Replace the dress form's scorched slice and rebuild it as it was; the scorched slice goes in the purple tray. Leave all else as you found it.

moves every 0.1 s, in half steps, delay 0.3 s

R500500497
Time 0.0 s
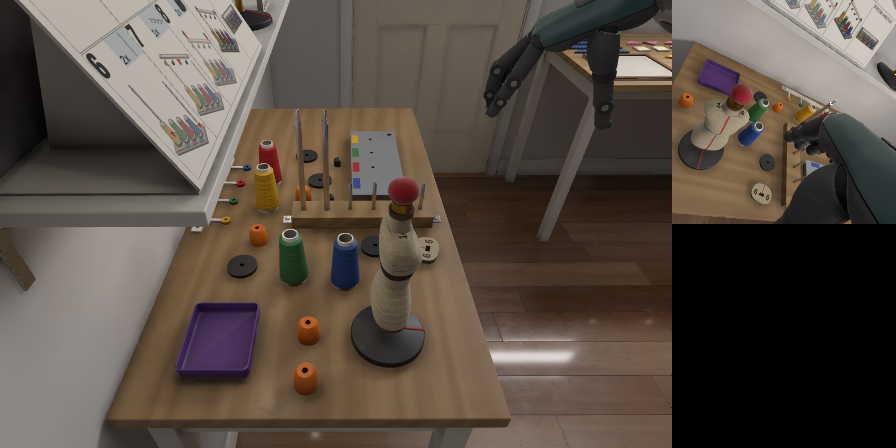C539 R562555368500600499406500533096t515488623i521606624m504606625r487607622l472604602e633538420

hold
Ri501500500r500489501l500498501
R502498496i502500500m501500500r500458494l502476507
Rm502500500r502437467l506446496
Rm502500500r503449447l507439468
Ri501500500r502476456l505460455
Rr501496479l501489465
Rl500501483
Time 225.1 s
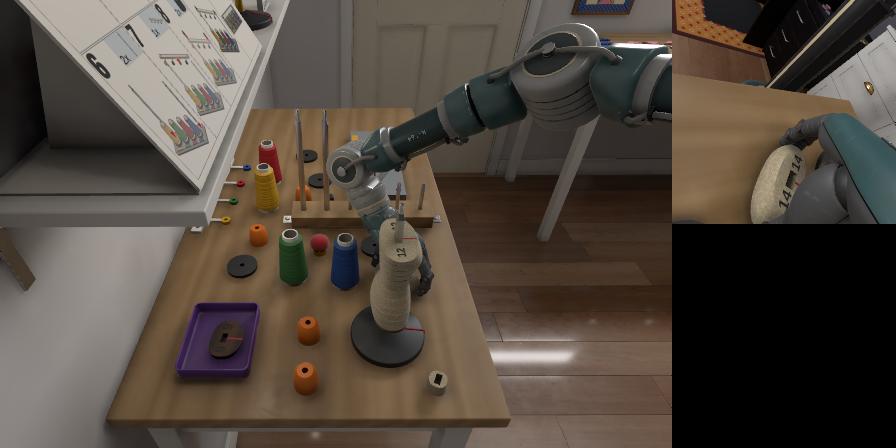C539 R528643389497600495576498435086t515497625i524597626m506599625r490540562l479539556e570551381

R502494499
R500488497r500501499l500501499
R502484496e497488500
R505480497
R509468496500494500500t499505500r500501499l500501499
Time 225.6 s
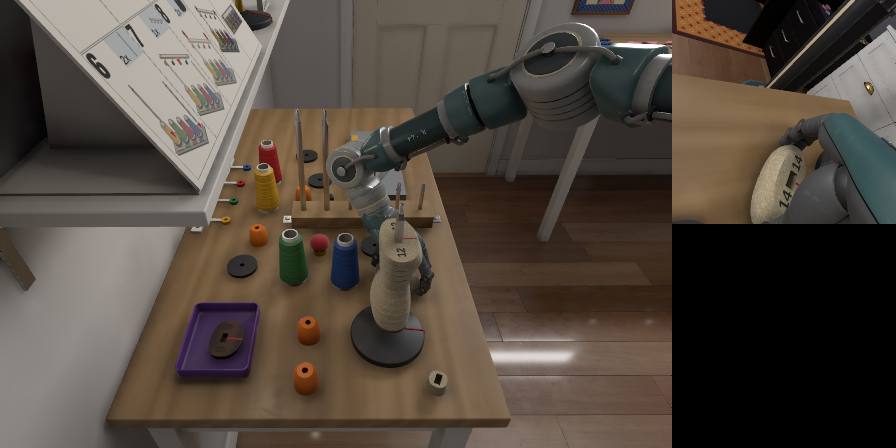C539 R528643389497600495576498435086t515497625i524597626m506599625r490540559l479540553e570551381

R517456493500486500500e524482520
R530450491500472500500
R544452489500462500500
R547454484499454498500t500507501i499498501m501494501r499501499
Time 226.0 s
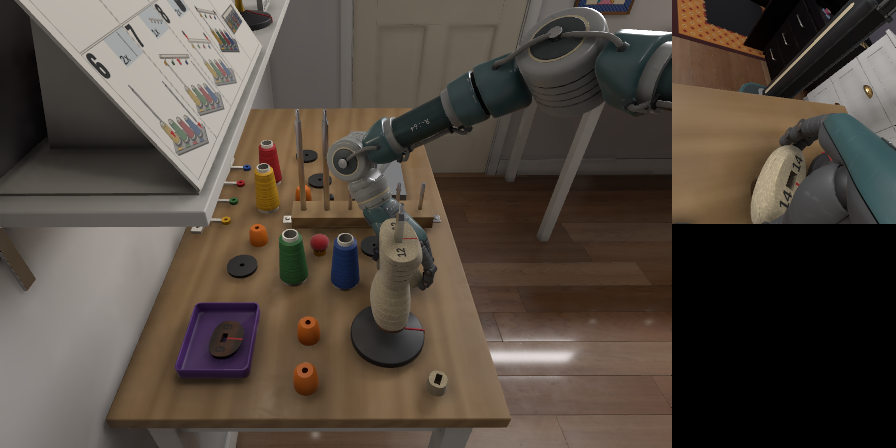C539 R529638388498600495578498437086t515497625i524597626m506599625r490541558l478541552e572547382

R546454482499452498500
R541454481499452498500
R537454483500452500500
R533456481499452498500
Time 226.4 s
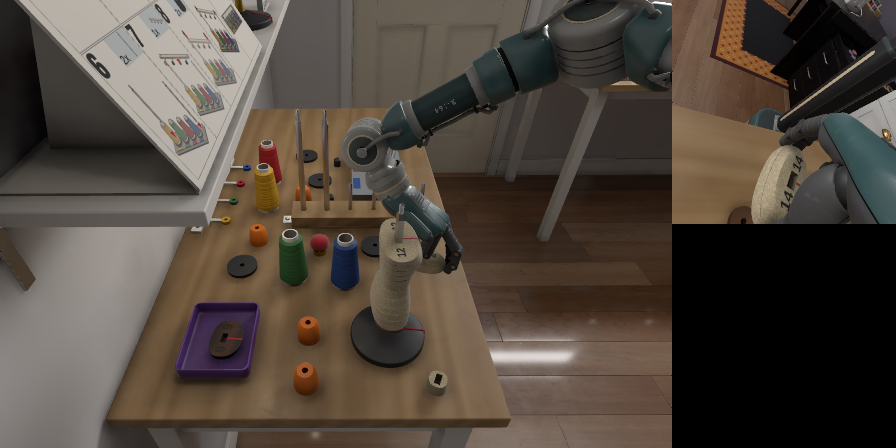C539 R536630387499600494590499457086t515497625i524597626m506599625r490542557l478541552e581540388

R531456481500452497500
R525456480500452497500
R521454478500452500500
R518454477500452500500
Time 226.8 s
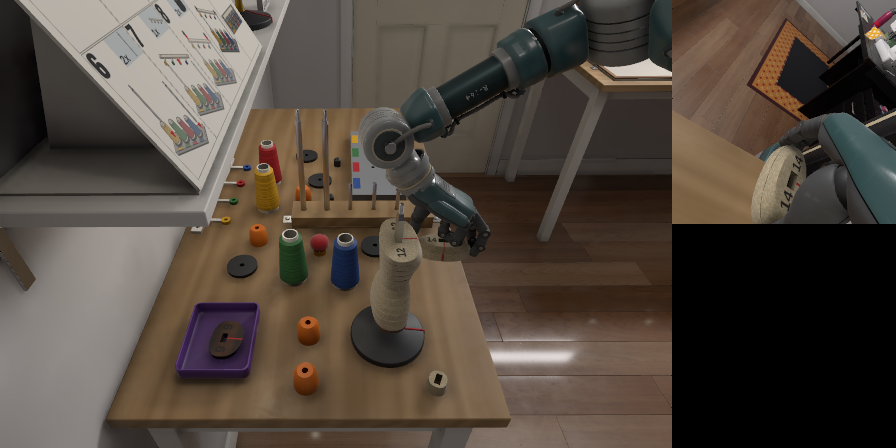C539 R545620383501600494600499494086t515497625i524597626m507599626r490542557l478541552e588534391

R513454476500452500500
R508454477499452498500e514482502
R505454477499452498500e507480500
R502456474502452499500
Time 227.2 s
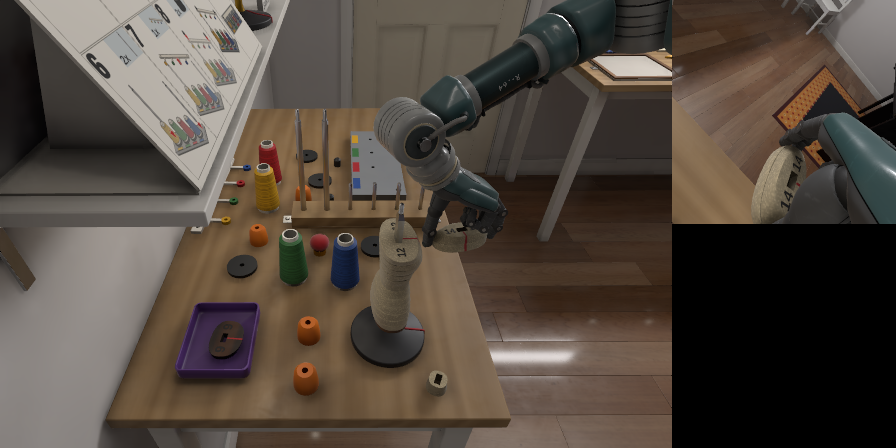C539 R549610380502600495596499528086t515497625i524597626m507599626r490542557l478541552e594531393

R499456474500454500500t501507501i499498500m500495500
R493456473500454500500
R490454473499452498500
R485454472500452500500e498476497
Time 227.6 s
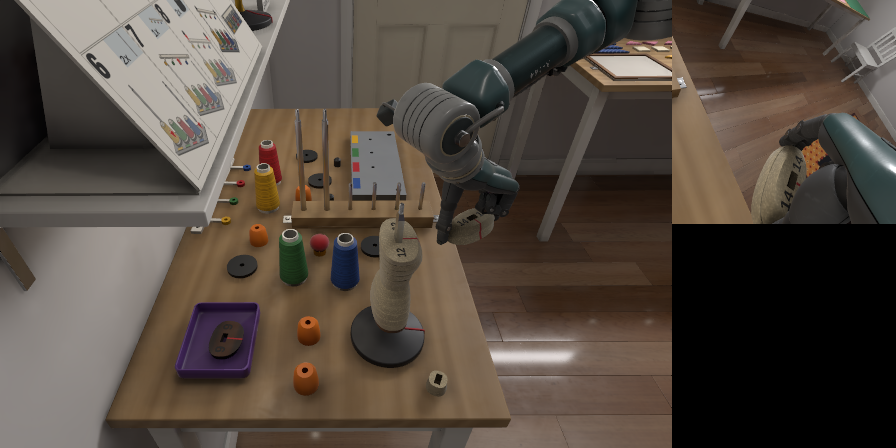C539 R550601375504600497581498559086t515497625i524597626m507599626r490542557l478541552e596527393

R482454471500452500500e493472493
R476454470500452500500
R474454470502452499500
R471454469500452500500
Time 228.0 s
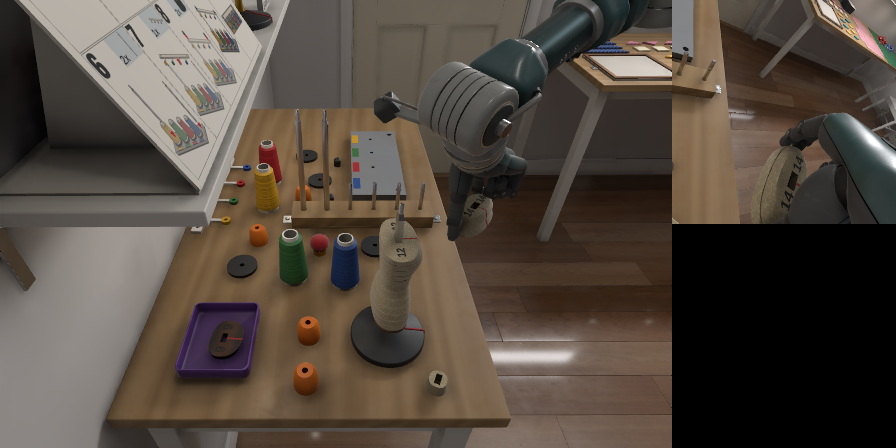C539 R547592371505600498557499582086t516497625i524596626m506599626r490542557l478541552e596524393

R468456469500452500500
R464458469500454500500
R465460471500458500500
R470466475500466500500
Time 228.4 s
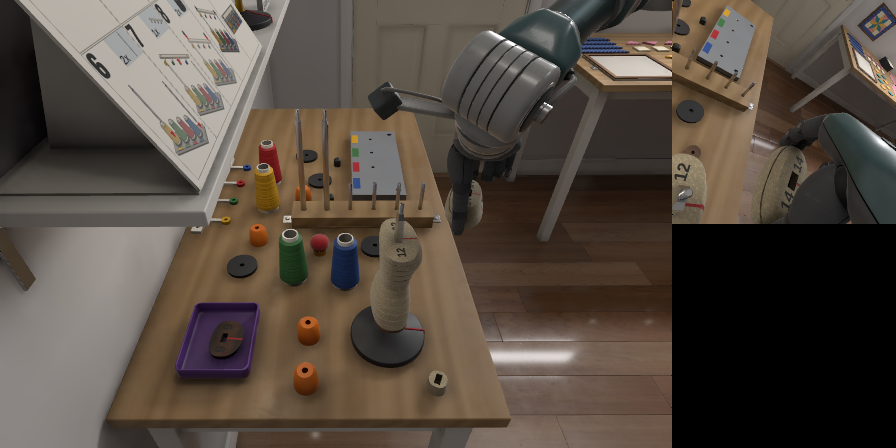C539 R541583365506600500525498597086t516497625i524596626m506599626r490542557l478541552e594519391

R479474481500474500500
R488486489
R497494495500494503500
hold
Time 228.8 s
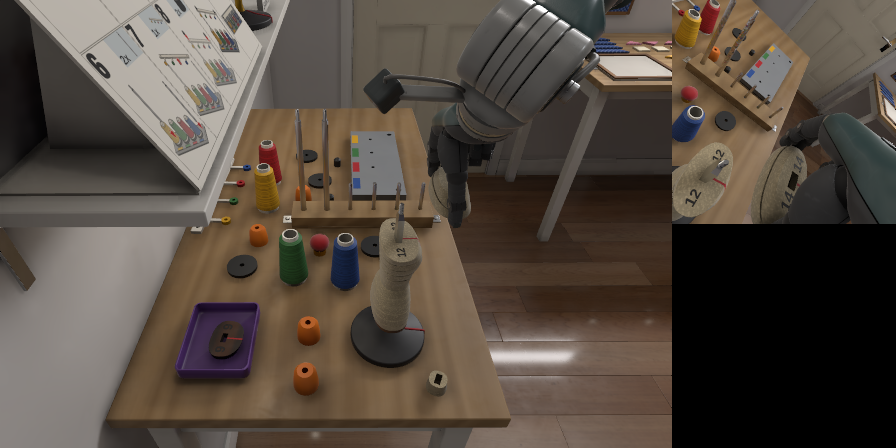C539 R535576360506600502498498600086t516497625i524596626m506599626r490542557l478541552e591515389

R503500498500500500500
R500500497
R485500496
R470502496t499507501i500498500
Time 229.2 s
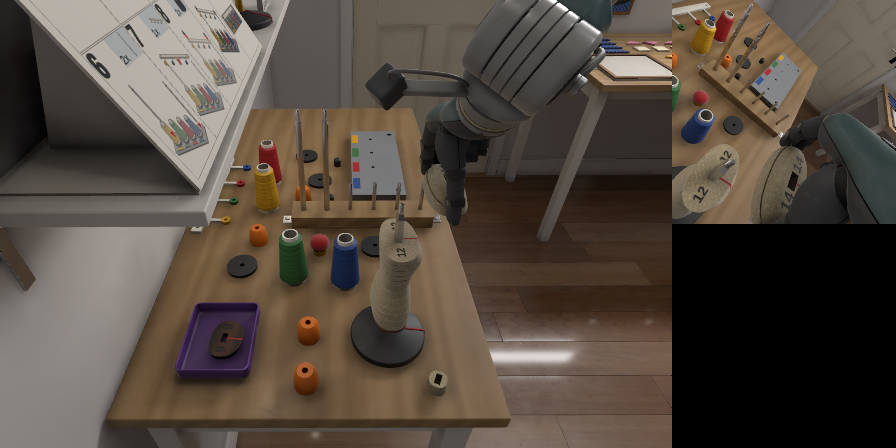C539 R533575359505600502493499600086t516497625i524596626m506599626r490542557l478541552e591515389

R456504497499498498500e471488486
R453504496
R459506497500498500500
R470510496500498500500
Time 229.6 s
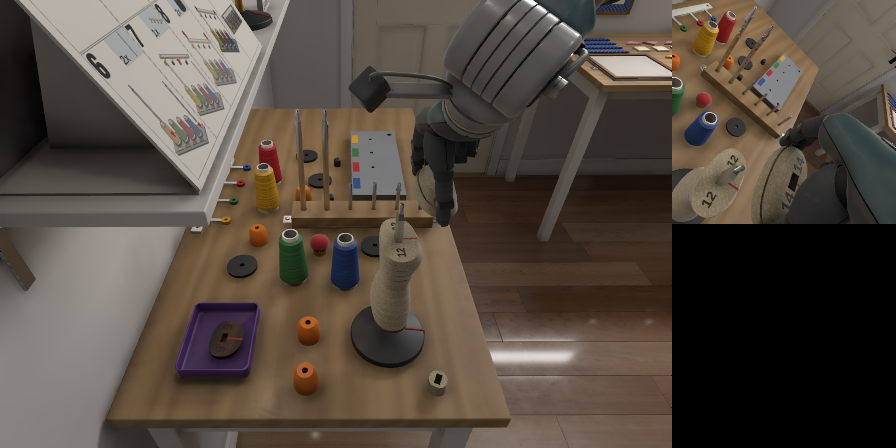C539 R529575359506600502494499600086t515497625i524596626m506599626r490542557l478541552e589514388

R484506499
hold
R500498497
hold
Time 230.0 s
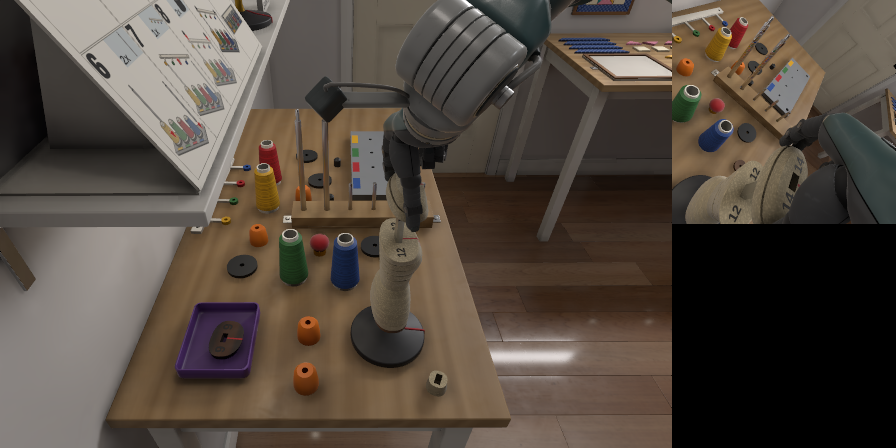C539 R521577359507600501492500600086t515497625i524596626m506599626r490542557l478541552e582512385

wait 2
R502502496
R502506496
R502510496
R503512498
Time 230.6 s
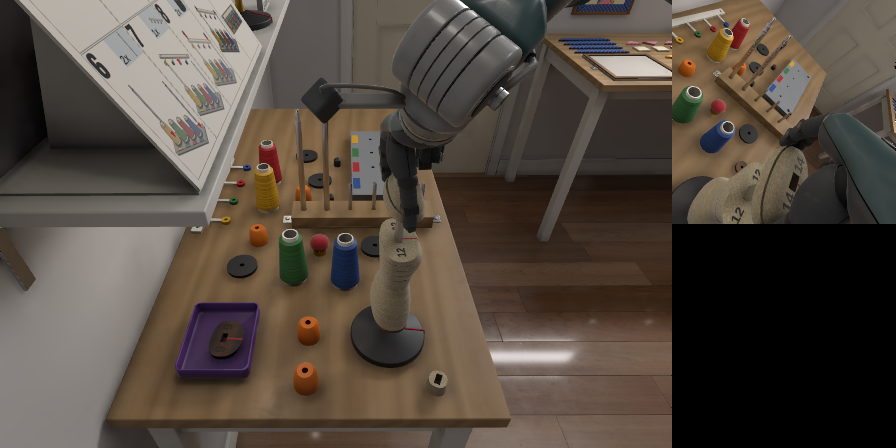C539 R521577359507600501492499600086t515497625i524596626m506599626r490542557l478541552e582512385

R503516498
R502516499
R502514499
R500510497
